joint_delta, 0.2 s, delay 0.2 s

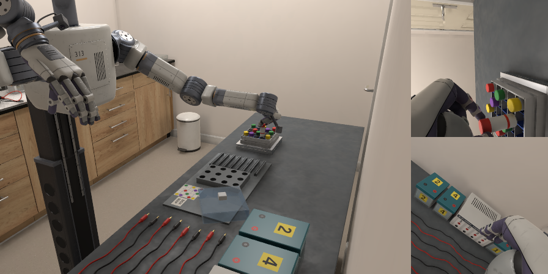R joints 102 87 -72 123 -95 85 -144, 444 -376 422, 0 0 -100, 100 0 0, 96, tips 15 -12 123, 21 106 124, 4 106 125, -13 107 122, -28 104 102. L joints 51 24 -33 50 -17 -106 40, 588 493 127, -61 39 -69, -51 -86 -3, 8, tips 15 -30 124, 16 -61 126, 7 -44 66, -10 -42 59, -22 -41 53. Torso joints 825. Base. Camera 985 -832 632, -42 82 -38, 89 45 -1

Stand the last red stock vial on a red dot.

L495489500470497525518492t501493498i501507498m500500501r500500500l500500500 B500500500
